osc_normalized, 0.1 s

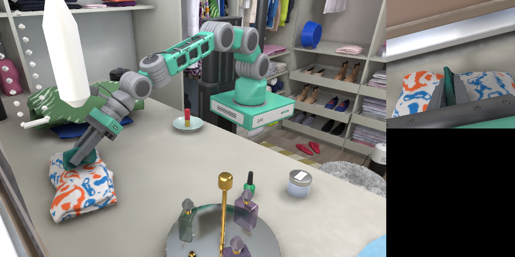R 220 -810 77, 11 -80 -60, -99 -14 0, 16. Camera 911 -883 475, -74 49 -45, 56 83 -1

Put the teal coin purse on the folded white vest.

[0.000, -0.004, -0.019, 0.000, -0.009, 0.000, 0.79]
